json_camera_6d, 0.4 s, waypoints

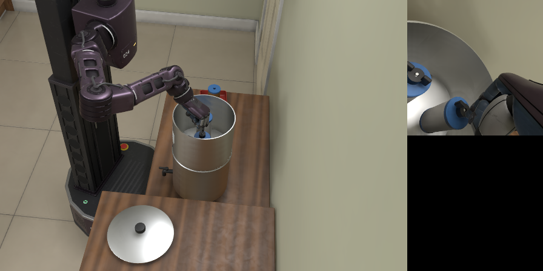R -17 -29 1566, -8 78 62, 97 20 -13, 0, tips 18 37 67, 15 39 104, 5 36 62, -8 34 55, -19 32 51. Base. Camera 1368, 4 -67 -74
{"arm": {"position": [-0.017, -0.029, 1.566], "rotation": [0.229, -0.589, 0.775, 0.970, 0.204, -0.132], "gripper": 0.000, "thumb": [0.018, 0.037, 0.067], "index": [0.015, 0.039, 0.104], "middle": [0.005, 0.036, 0.062], "ring": [-0.008, 0.034, 0.055], "little": [-0.019, 0.032, 0.051]}, "base": [0.000, 0.000, 0.000]}

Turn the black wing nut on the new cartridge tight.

{"arm": {"position": [-0.012, -0.024, 1.588], "rotation": [0.228, -0.557, 0.799, 0.970, 0.204, -0.134], "gripper": 0.000, "thumb": [0.018, 0.037, 0.067], "index": [0.014, 0.040, 0.105], "middle": [0.005, 0.036, 0.062], "ring": [-0.008, 0.034, 0.055], "little": [-0.019, 0.032, 0.051]}, "base": [0.000, 0.000, 0.000]}
